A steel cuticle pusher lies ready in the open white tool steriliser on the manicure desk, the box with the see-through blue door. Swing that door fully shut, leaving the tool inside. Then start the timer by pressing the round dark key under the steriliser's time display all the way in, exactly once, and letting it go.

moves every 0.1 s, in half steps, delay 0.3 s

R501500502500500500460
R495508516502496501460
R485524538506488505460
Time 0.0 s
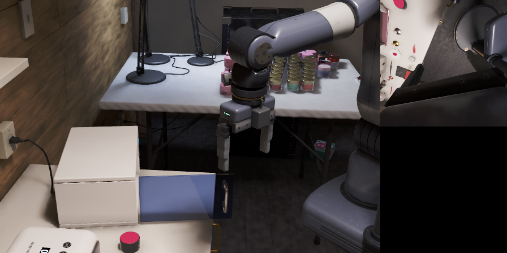C525 R531620472500600500576499565110e602542514

R477536553508482506460
R474540558509480508460
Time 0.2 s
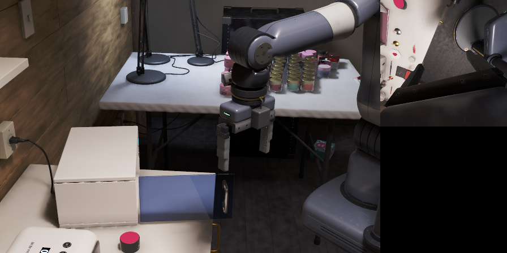C525 R531620473500600501576499565105e602542514

R474544558511480507460
R476546558511480507460
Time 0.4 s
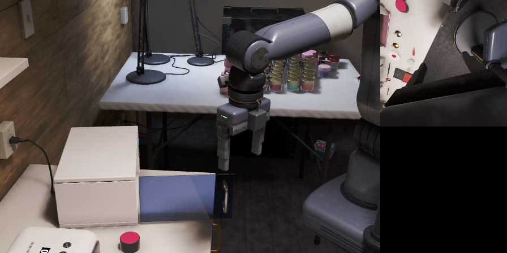C525 R528624479498600504571499571083e601542515

R477548555511480507460
R476548551509482508460
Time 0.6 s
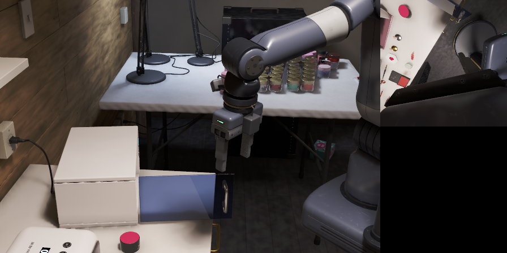C525 R525629485495600507565498576065e600542515

R477550549509482508460
R479554546511480507463
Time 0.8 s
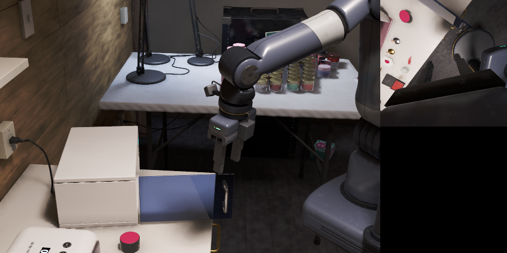C525 R522635491492599511559496581047e599543516

R482558543511480507500
R483560539509480508500
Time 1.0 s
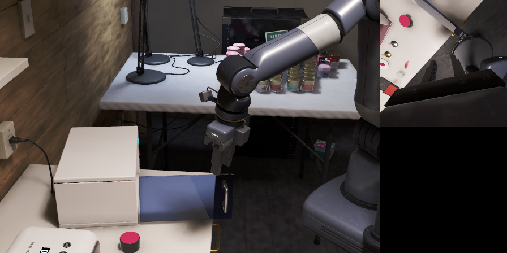C525 R520639495489599512555496584033e598543516

R485564532509480508500
R489566524511480509500
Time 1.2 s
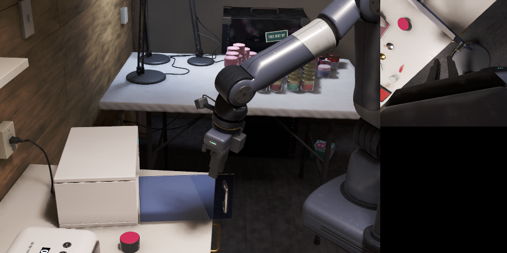C525 R517647501485598516547493588011e594544516

R493564517511482507500
R497556509508486506500
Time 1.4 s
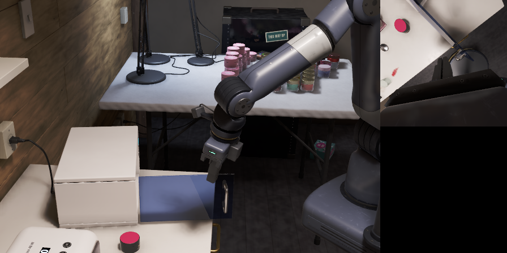C525 R516652504482597517542492591000e592545516

R499538504504490505500
hold
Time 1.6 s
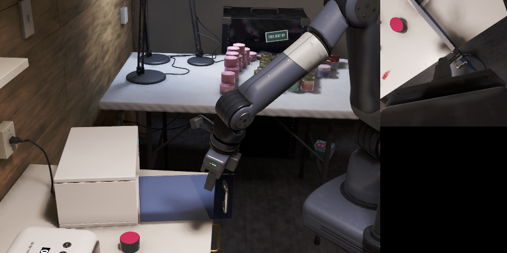C525 R514661507477595520534489594000e587547514

hold
hold
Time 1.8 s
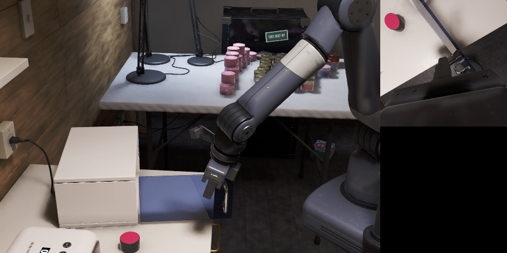C525 R514666507474594521530487595000e584549513

hold
hold
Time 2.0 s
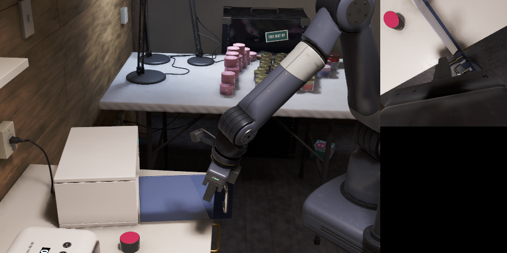C525 R514666507474594520530488595000e584549514

R501498502
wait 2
R502498506
R505498522501498502500
R505496542499496502500
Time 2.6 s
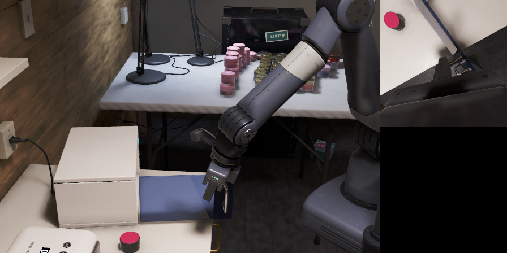C525 R514666507474594520530488595000e584549514

R502496566499492502500
R494496581497490505500
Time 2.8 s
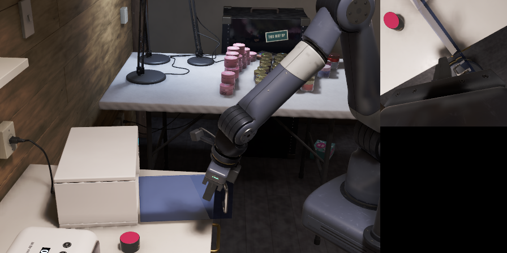C525 R514666509473594520529488595000e585548514

R485496588498490507500
R473496590498488507500
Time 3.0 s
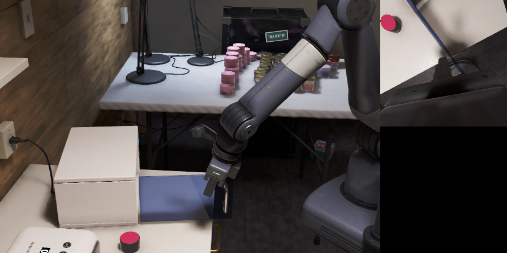C525 R514666516472594519527489596000e586547518

R462498589498486507500
R451498584497486509500
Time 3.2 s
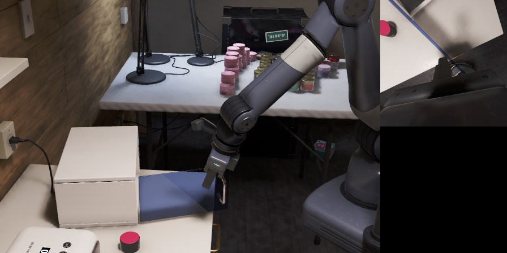C525 R513666525469594517523491597000e587547522

R440498577497486509500
R433498569497484509500
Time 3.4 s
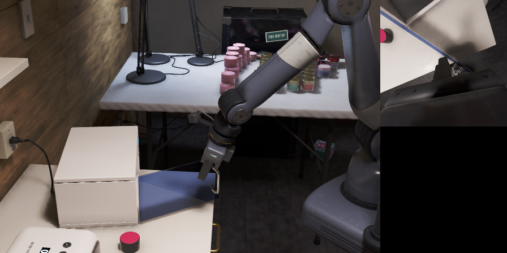C525 R510665533467593514519492598000e586547525

R424498559497482509500
R419498550497482511500
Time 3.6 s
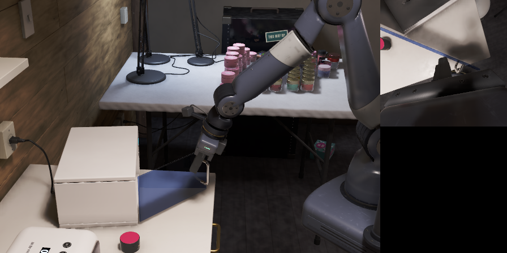C525 R504665542463592511515494599000e583548529

R417498538497482511500
R418498527497482511500
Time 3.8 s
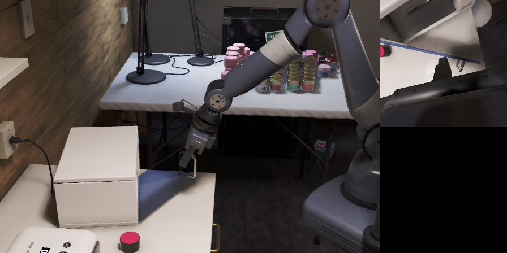C525 R496666549460591507509496600000e579551533

R431498515497484509500
R445498506496488507500
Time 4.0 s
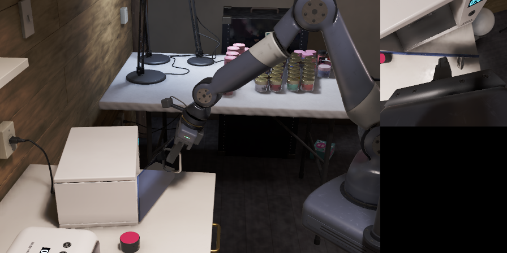C525 R484666555455589502500498600000e572556539

R467496502
R482496501
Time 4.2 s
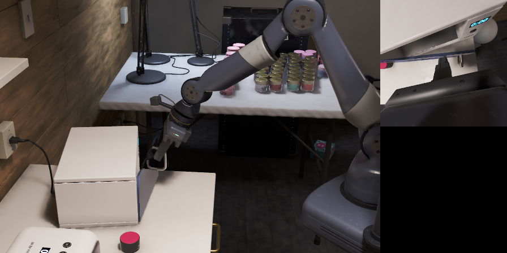C525 R476666556452588498494500600000e567560541

R491498499501500502500
R496498499
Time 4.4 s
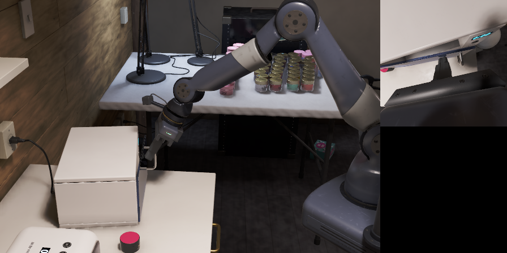C525 R472666557451587495492501600000e565562542

R498498499
R498498501
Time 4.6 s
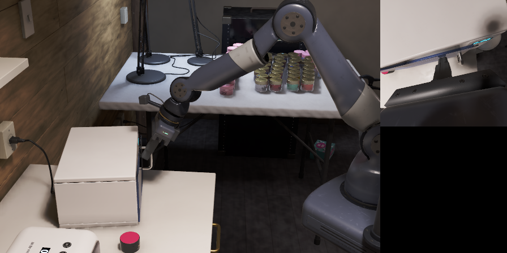C525 R470666557450587496492500600000e564562542

R498498501
hold
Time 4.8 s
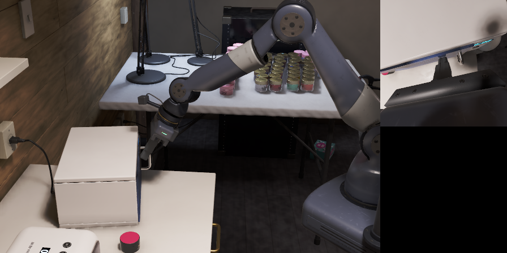C525 R470666557450587496492500600000e564563542

hold
R521504506
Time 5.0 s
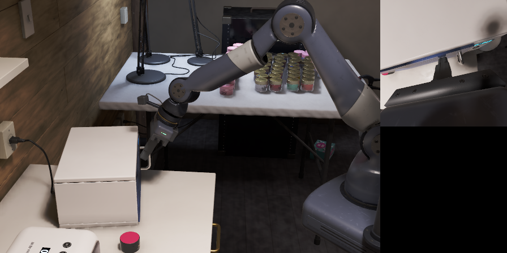C525 R470666557451587496492500600000e564563542

R542510514
R550514527
R545518537
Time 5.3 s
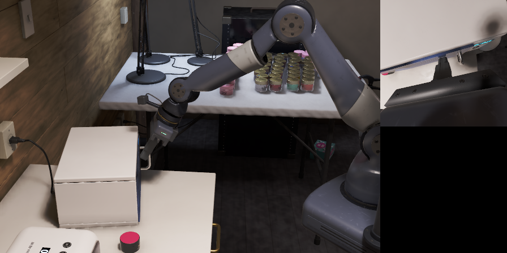C525 R470666557450587496492500600000e565562542

R530522549
R514520559
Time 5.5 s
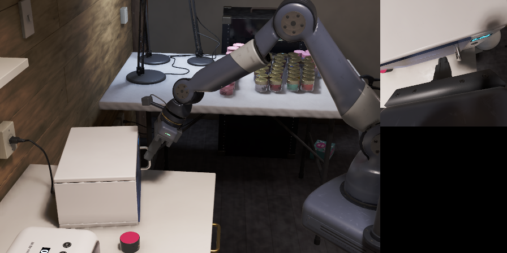C525 R475667559450587496492500600000e567561544

R497520559
R486518557
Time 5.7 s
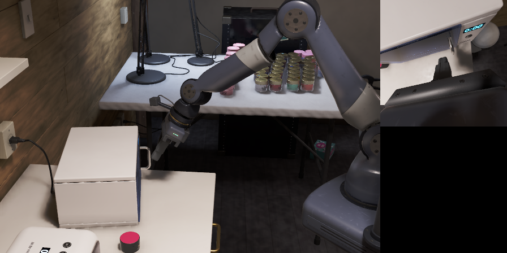C525 R478669562450587496492500600000e567561545

R468514547
R455508537
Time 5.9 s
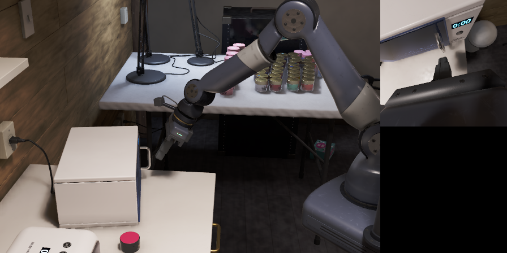C525 R480672570450587495492501600000e566563550

R456502522
R466498511
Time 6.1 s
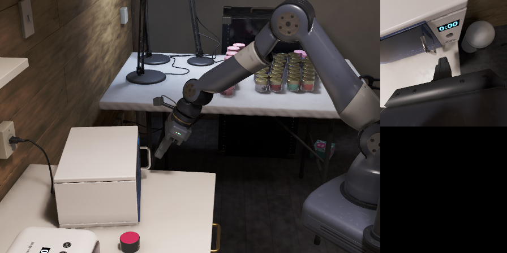C525 R477674576450587495492501600000e563567554

R480498502
hold
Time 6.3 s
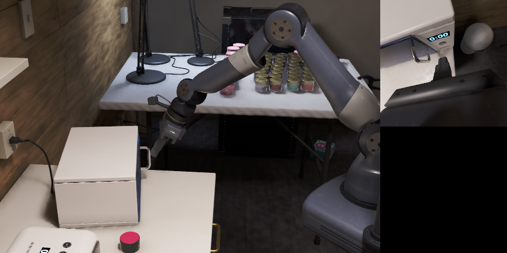C525 R473675579450587495492501600000e562569555

hold
hold
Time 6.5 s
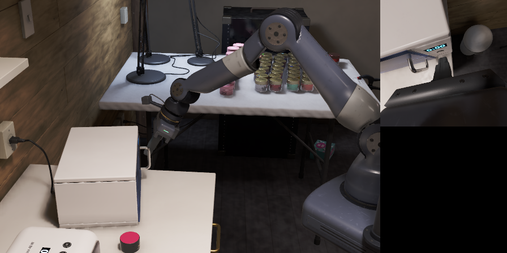C525 R469675580450587495492501600000e559572555

hold
hold
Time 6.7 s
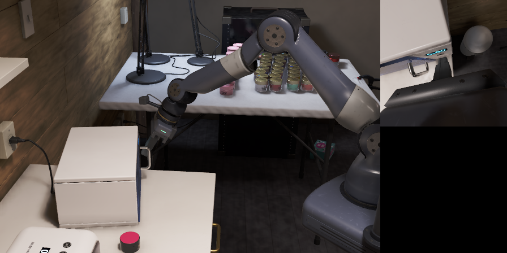C525 R468675580450587496492500600000e559572555

R504496499
hold
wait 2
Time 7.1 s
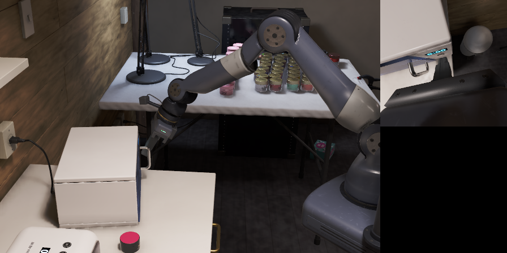C525 R468675580450587496492500600000e559572555

R500498500
R496498499
R494498500
R496498499
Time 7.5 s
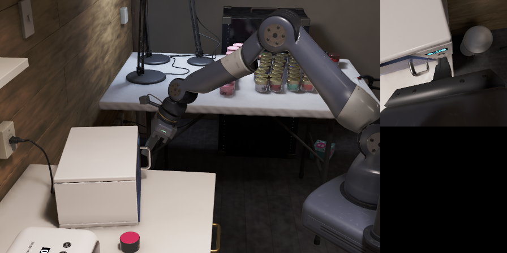C525 R468675580450587496492500600000e559572555

R498498499
R498498499
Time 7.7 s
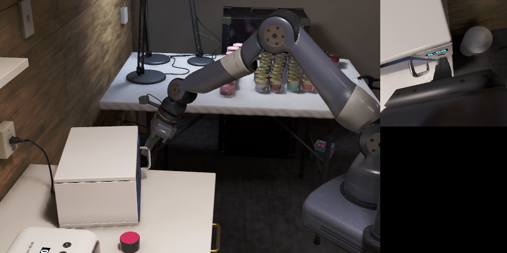C525 R467675580450587496492500600000e558573555

R496496499
R502498499
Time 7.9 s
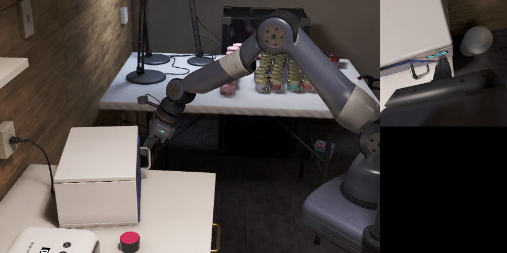C525 R467675580450587496492500600000e558573555

hold
R502498501
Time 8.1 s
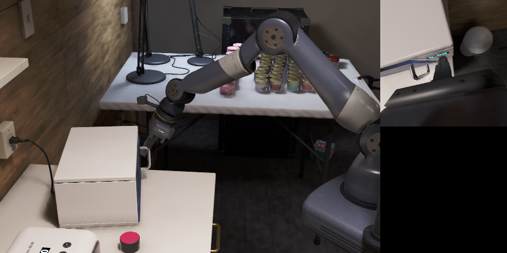C525 R466675580450587496492500600000e558573555

hold
hold
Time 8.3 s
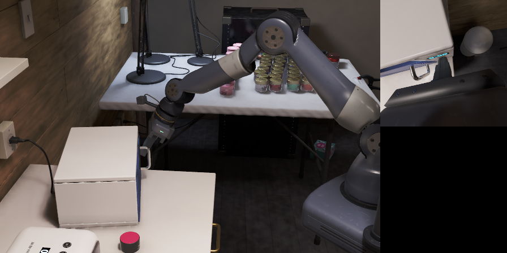C525 R466675580450587496492500600000e558573555

hold
R504498499
R517498501
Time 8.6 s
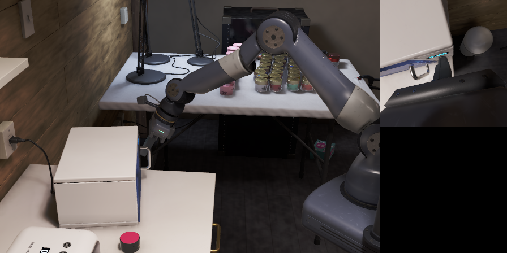C525 R467675580450587496492500600000e558573555

R528498502
R522496504
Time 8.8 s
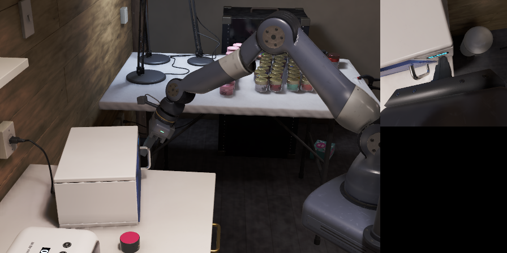C525 R467675580450587496492500600000e558573555

R511498501
hold
